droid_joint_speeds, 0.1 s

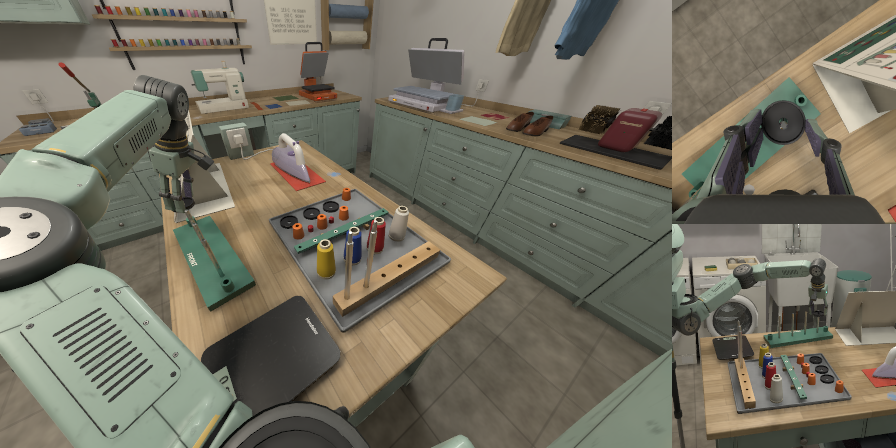R joints -41 115 92 63 83 99 94, 861 138 1026, 12 25 -96, 91 -42 0, 55. Torso joints 618. Base. Head -24 40. Camera 233 -35 1357, 70 -31 -64, -40 -91 0

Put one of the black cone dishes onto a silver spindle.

[-0.11, -0.20, 0.10, 0.32, 0.11, -0.24, -0.21, 0.62, 0.000, 0.000, 0.000, 0.00, 0.00, 0.00]
